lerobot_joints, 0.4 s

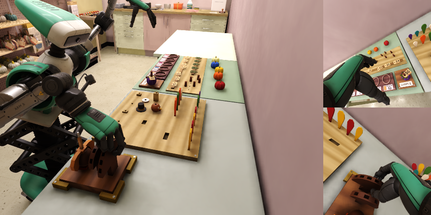R joints 132 104 -81 112 80 -84 22, 466 -515 96, 1 -2 -100, 96 -29 2, 24, tips 15 27 124, 24 67 126, 7 66 125, -10 39 64, -22 40 58. L joints 155 47 -81 91 95 -104 45, 519 196 312, 0 0 -100, -100 0 0, 96, tips 15 12 123, 21 -106 124, 4 -106 125, -13 -107 122, -28 -104 102. Torso joints 85. Base. Camera 600 -956 502, 2 86 -52, 100 -1 2
{"right_j1.pos": 132.1, "right_j2.pos": 103.7, "right_j3.pos": -81.3, "right_j4.pos": 111.7, "right_j5.pos": 79.9, "right_j6.pos": -84.2, "right_j7.pos": 22.2, "right_grip.pos": 25, "right_thumb_x.pos": 14.8, "right_thumb_y.pos": 27.4, "right_thumb_z.pos": 124.3, "right_index_x.pos": 23.6, "right_index_y.pos": 66.6, "right_index_z.pos": 125.7, "right_middle_x.pos": 6.6, "right_middle_y.pos": 66.5, "right_middle_z.pos": 125.1, "right_ring_x.pos": -9.7, "right_ring_y.pos": 39.2, "right_ring_z.pos": 64.0, "right_little_x.pos": -21.6, "right_little_y.pos": 39.6, "right_little_z.pos": 58.1, "left_j1.pos": 155.1, "left_j2.pos": 47.0, "left_j3.pos": -81.2, "left_j4.pos": 90.9, "left_j5.pos": 95.2, "left_j6.pos": -103.8, "left_j7.pos": 45.0, "left_grip.pos": 100, "left_thumb_x.pos": 15.1, "left_thumb_y.pos": 12.0, "left_thumb_z.pos": 123.1, "left_index_x.pos": 21.1, "left_index_y.pos": -105.7, "left_index_z.pos": 124.2, "left_middle_x.pos": 4.0, "left_middle_y.pos": -106.2, "left_middle_z.pos": 125.3, "left_ring_x.pos": -12.5, "left_ring_y.pos": -106.9, "left_ring_z.pos": 121.5, "left_little_x.pos": -28.1, "left_little_y.pos": -104.4, "left_little_z.pos": 102.2, "t1.pos": 85.2, "forward.pos": 0.0, "left.pos": 0.0, "turn_left.pos": 0.0}

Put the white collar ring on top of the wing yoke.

{"right_j1.pos": 132.5, "right_j2.pos": 101.7, "right_j3.pos": -79.1, "right_j4.pos": 110.1, "right_j5.pos": 80.4, "right_j6.pos": -86.9, "right_j7.pos": 22.2, "right_grip.pos": 25, "right_thumb_x.pos": 14.3, "right_thumb_y.pos": 26.8, "right_thumb_z.pos": 124.3, "right_index_x.pos": 23.6, "right_index_y.pos": 67.0, "right_index_z.pos": 125.8, "right_middle_x.pos": 6.2, "right_middle_y.pos": 67.1, "right_middle_z.pos": 125.1, "right_ring_x.pos": -9.7, "right_ring_y.pos": 39.7, "right_ring_z.pos": 65.4, "right_little_x.pos": -21.3, "right_little_y.pos": 39.4, "right_little_z.pos": 59.0, "left_j1.pos": 155.1, "left_j2.pos": 47.0, "left_j3.pos": -81.3, "left_j4.pos": 90.9, "left_j5.pos": 95.2, "left_j6.pos": -103.8, "left_j7.pos": 45.0, "left_grip.pos": 100, "left_thumb_x.pos": 15.1, "left_thumb_y.pos": 12.0, "left_thumb_z.pos": 123.1, "left_index_x.pos": 21.1, "left_index_y.pos": -105.7, "left_index_z.pos": 124.2, "left_middle_x.pos": 4.0, "left_middle_y.pos": -106.2, "left_middle_z.pos": 125.3, "left_ring_x.pos": -12.5, "left_ring_y.pos": -106.9, "left_ring_z.pos": 121.5, "left_little_x.pos": -28.1, "left_little_y.pos": -104.4, "left_little_z.pos": 102.2, "t1.pos": 85.3, "forward.pos": 0.1, "left.pos": 0.1, "turn_left.pos": 0.0}
